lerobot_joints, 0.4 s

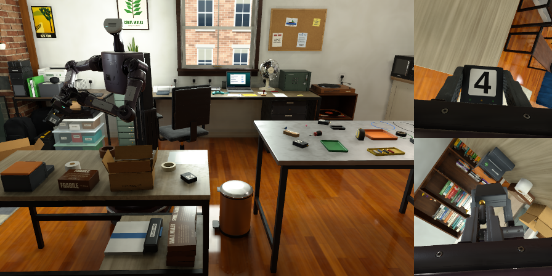R joints 64 75 -101 126 10 -8 -159, 488 -101 239, 66 68 -32, -67 34 -65, 9. L joints 28 14 -56 107 15 -83 -69, 543 -24 201, 68 -8 -73, 67 -34 66, 54. Torso joints 747. Base. Camera 1158 1778 710, -70 -63 -34, -67 74 1
{"right_j1.pos": 64.0, "right_j2.pos": 74.8, "right_j3.pos": -101.2, "right_j4.pos": 126.4, "right_j5.pos": 10.3, "right_j6.pos": -7.8, "right_j7.pos": -159.0, "right_grip.pos": 8, "left_j1.pos": 28.2, "left_j2.pos": 14.3, "left_j3.pos": -56.0, "left_j4.pos": 106.9, "left_j5.pos": 15.5, "left_j6.pos": -82.8, "left_j7.pos": -68.6, "left_grip.pos": 50, "t1.pos": 746.8, "forward.pos": 0.0, "left.pos": 0.0, "turn_left.pos": 0.0}

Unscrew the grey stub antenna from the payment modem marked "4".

{"right_j1.pos": 63.8, "right_j2.pos": 80.4, "right_j3.pos": -101.2, "right_j4.pos": 129.9, "right_j5.pos": 9.8, "right_j6.pos": -5.7, "right_j7.pos": -159.6, "right_grip.pos": 0, "left_j1.pos": 26.6, "left_j2.pos": 14.1, "left_j3.pos": -53.7, "left_j4.pos": 106.2, "left_j5.pos": 11.7, "left_j6.pos": -81.1, "left_j7.pos": -72.6, "left_grip.pos": 40, "t1.pos": 746.8, "forward.pos": 0.0, "left.pos": 0.1, "turn_left.pos": 0.0}
